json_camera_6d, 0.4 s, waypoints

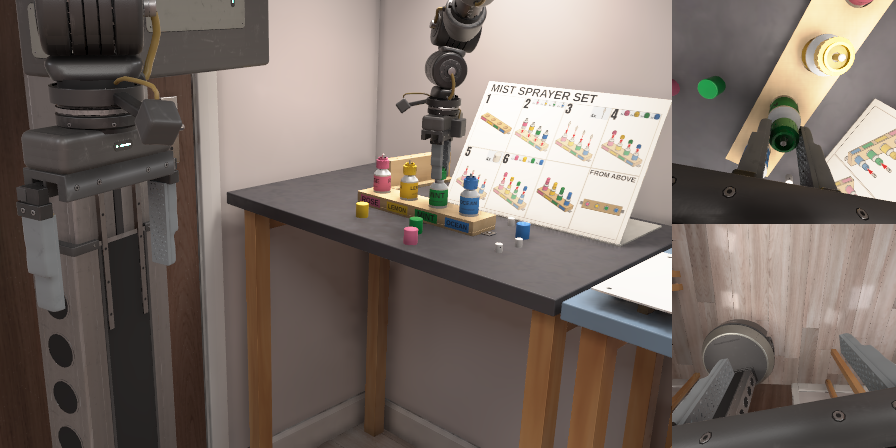R -184 38 609, -1 96 29, -52 25 -82, 110. L 215 -108 1535, -1 96 29, 49 -25 84, 27. Base. Camera 447, 1 -96 -29
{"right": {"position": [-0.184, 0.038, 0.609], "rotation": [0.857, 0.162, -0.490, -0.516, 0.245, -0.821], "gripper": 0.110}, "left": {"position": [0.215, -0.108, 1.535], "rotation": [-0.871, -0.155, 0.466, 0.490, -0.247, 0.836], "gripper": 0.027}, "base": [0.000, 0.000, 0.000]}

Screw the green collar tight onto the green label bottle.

{"right": {"position": [-0.183, 0.037, 0.610], "rotation": [0.857, 0.162, -0.489, -0.515, 0.245, -0.821], "gripper": 0.110}, "left": {"position": [0.215, -0.104, 1.536], "rotation": [-0.124, -0.289, 0.949, 0.992, -0.026, 0.121], "gripper": 0.000}, "base": [0.000, 0.000, 0.000]}
